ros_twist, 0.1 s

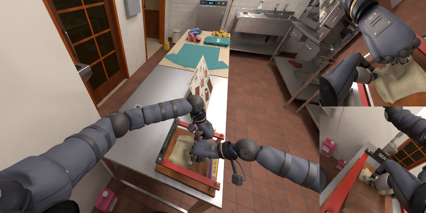R 400 -68 116, 3 21 -98, 13 97 22, 0, tips 14 37 125, 17 51 125, 7 45 63, -10 43 56, -22 42 51. L 505 -85 116, 2 21 -98, 13 97 21, 0, tips 15 -37 125, 17 -52 126, 6 -45 62, -10 -43 56, -22 -41 51. Base. Head 14 45. Camera 129 19 689, 69 17 -71, 24 -97 0

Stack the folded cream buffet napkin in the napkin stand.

right_twist: {linear: {x: -0.010, y: -0.045, z: -0.043}, angular: {x: 0.12, y: -0.01, z: 0.01}}
right_gripper: {position: 0.000}
right_thumb: {thumb_x: 0.000, thumb_y: 0.000, thumb_z: 0.000}
right_index: {index_x: 0.000, index_y: 0.000, index_z: 0.000}
right_middle: {middle_x: 0.000, middle_y: 0.000, middle_z: 0.000}
right_ring: {ring_x: 0.000, ring_y: 0.000, ring_z: 0.000}
right_little: {little_x: 0.000, little_y: 0.000, little_z: 0.000}
left_twist: {linear: {x: -0.003, y: -0.058, z: -0.050}, angular: {x: 0.13, y: 0.00, z: -0.01}}
left_gripper: {position: 0.000}
left_thumb: {thumb_x: 0.000, thumb_y: 0.000, thumb_z: 0.000}
left_index: {index_x: 0.000, index_y: 0.000, index_z: 0.000}
left_middle: {middle_x: 0.000, middle_y: 0.000, middle_z: 0.000}
left_ring: {ring_x: 0.000, ring_y: 0.000, ring_z: 0.000}
left_little: {little_x: 0.000, little_y: 0.000, little_z: 0.000}
cmd_vel: {linear: {x: 0.000, y: 0.000}, angular: {z: 0.00}}
head: {pan: 0.00, tilt: 0.00}
